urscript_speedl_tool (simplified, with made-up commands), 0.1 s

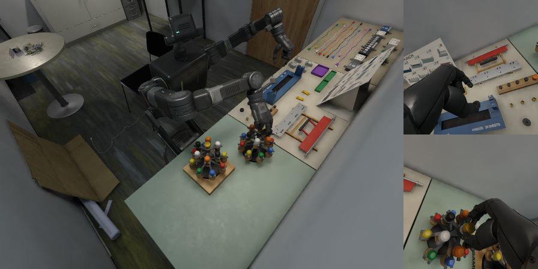R 230 702 559, 0 100 1, 43 1 -90, 21, tips 14 30 123, 24 64 125, 6 66 125, -10 40 62, -21 40 55. L 390 635 953, -12 98 -16, -81 0 59, 21, tips 15 -22 124, 15 -72 126, 6 -43 74, -10 -40 66, -21 -39 59. Base. Camera 913, -5 80 60, 100 6 0

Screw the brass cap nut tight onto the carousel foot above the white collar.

right: speedl(in_tool([0.006, 0.006, 0.000, -0.05, 0.05, 1.94]), a=5)
right: rq_move(240)
right: set_thumb([0.000, 0.000, 0.000])
right: set_index([0.000, 0.000, 0.000])
right: set_middle([0.000, 0.000, 0.000])
right: set_ring([0.000, 0.000, -0.016])
right: set_little([0.000, 0.000, 0.000])
left: speedl(in_tool([0.001, -0.003, 0.001, 0.00, 0.00, 0.00]), a=5)
left: rq_move(201)
left: set_thumb([0.000, 0.000, 0.000])
left: set_index([0.000, 0.000, 0.000])
left: set_middle([0.000, 0.000, 0.000])
left: set_ring([0.000, 0.000, 0.000])
left: set_little([0.000, 0.000, 0.000])
set_base([0.000, 0.000, 0.00])
